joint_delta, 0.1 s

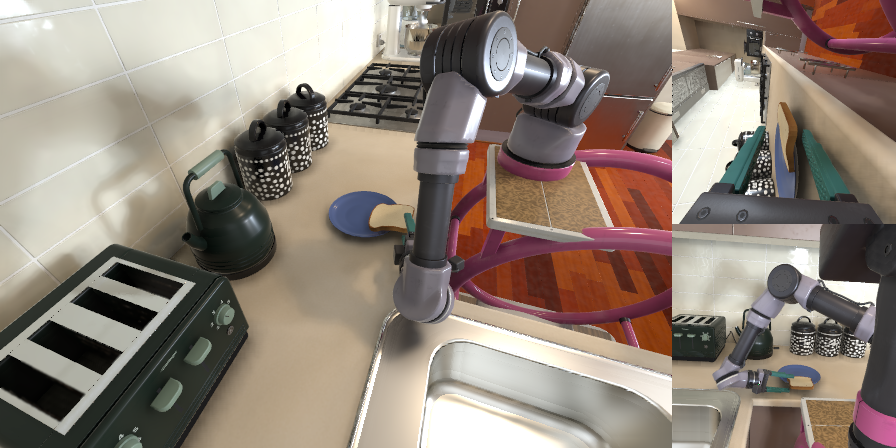R joints -54 66 19 96 -94 129 42, 505 215 43, 27 -94 -22, -6 21 -98, 53. Camera 461 789 562, 28 -69 -67, -94 -35 -3

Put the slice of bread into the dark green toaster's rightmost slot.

R526491505539502471534500
